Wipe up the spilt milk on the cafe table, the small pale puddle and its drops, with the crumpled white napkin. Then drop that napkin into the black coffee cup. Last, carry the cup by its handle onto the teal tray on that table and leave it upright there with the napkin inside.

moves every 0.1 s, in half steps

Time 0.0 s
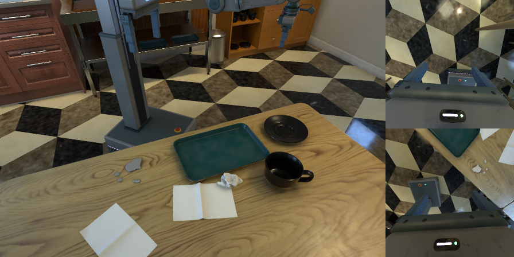C542 R463564415500600500459500409110e378484398 L609612536500600500459500409110e528572573

R496496502 L498498502
hold
R500498504502504498500
R506500508506510496500
R512500514512520492500
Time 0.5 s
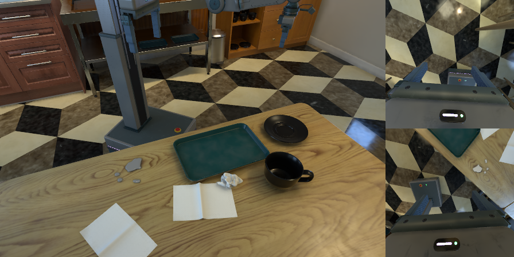C542 R464564415501600501457501410110e378484398 L609612536500600500459500409110e528572573

R520500518518528488500
R528500522524538486500
R536498524530546484500
R546494526538556482500
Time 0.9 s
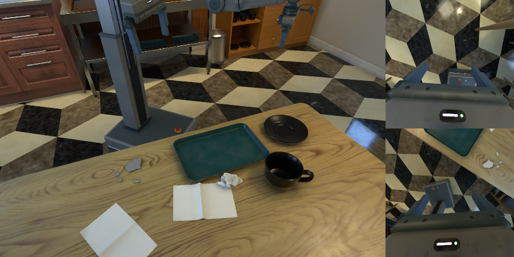C542 R469565418509599513441516421110e376488398 L609612536500600500459500409110e528572573

R558488530546564480500
R566482528554572480500e486568502
R574476524562578482500e486566504
R580466518570584482500e492576502
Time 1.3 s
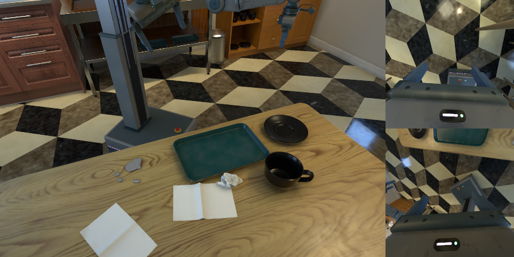C542 R480563422530589533419542459110e374499398 L609612536500600500459500409110e528572573

R588456510580590484500e492590506
R594446497592594488500e490598514
R594438483604594489500
R594430466616592491500
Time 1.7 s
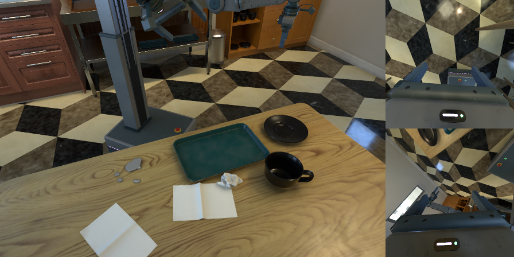C542 R496555422559564549420551531110e373514400 L609612536500600500459500409110e527572573

R592426446626590493500
R586428426638588493500
R577434406650582495500
R567444386660576493500
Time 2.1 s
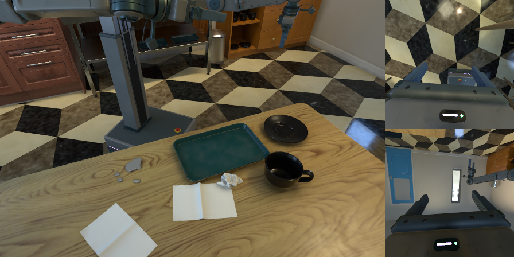C542 R511543410587522544454502589110e374533404 L609612536500600500459500409110e528572573

R557460370670568491500
R547484358678560489500
R537512350684552485500
R529544346688546479500
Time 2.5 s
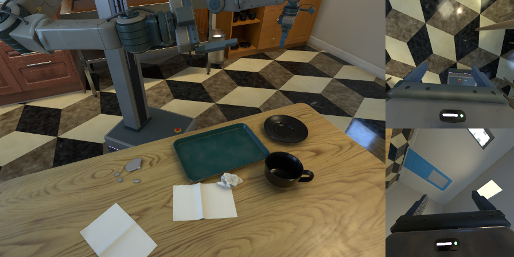C542 R520540386598487511483419557110e381553411 L609612536500600500459500409110e528572573

R523576348692542473500
R521612350694544467500
R521646352696548465500
R521670362684556469500
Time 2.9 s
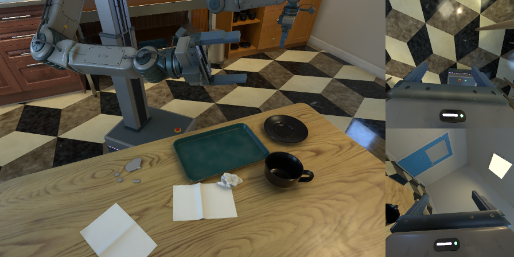C542 R524556360592484465468415457110e393571421 L609612536500600500459500409110e527572573

R519678382660560479500
R515664404632560493500
R508644424606558505500
R498620442588554516500
